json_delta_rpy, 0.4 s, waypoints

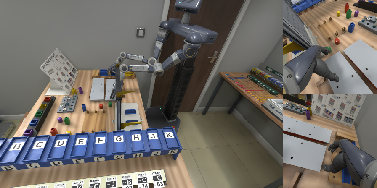R 594 -224 859, 7 33 -94, 94 -34 -5, 55, tips 15 11 124, 24 82 126, 6 82 125, -10 40 66, -22 39 60. L 657 90 871, 24 -26 -93, -37 -91 16, 93, tips 15 7 125, 24 -101 126, 6 -100 125, -9 -40 65, -21 -39 60. Base. Camera 831 1025 1610, -34 -72 -61, -93 36 10

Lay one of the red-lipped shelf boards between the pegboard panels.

{"right": {"position": {"x": -0.1, "y": 2.2, "z": -36.5}, "thumb": {"thumb_x": 0.1, "thumb_y": -0.3, "thumb_z": 0.0}, "index": {"index_x": 0.0, "index_y": 0.2, "index_z": 0.0}, "middle": {"middle_x": 0.0, "middle_y": 0.7, "middle_z": 0.1}, "ring": {"ring_x": -0.4, "ring_y": 0.2, "ring_z": -0.4}, "little": {"little_x": 0.6, "little_y": -0.1, "little_z": -0.8}}, "left": {"position": {"x": -3.0, "y": -3.6, "z": -34.8}, "rotation": {"roll": -0.4, "pitch": -0.1, "yaw": 0.5}, "thumb": {"thumb_x": 0.0, "thumb_y": 0.1, "thumb_z": 0.1}, "index": {"index_x": -0.1, "index_y": 0.8, "index_z": -0.6}, "middle": {"middle_x": 0.0, "middle_y": -0.3, "middle_z": -0.2}, "ring": {"ring_x": 0.0, "ring_y": 0.0, "ring_z": 0.1}, "little": {"little_x": 0.3, "little_y": 0.6, "little_z": -0.1}}}
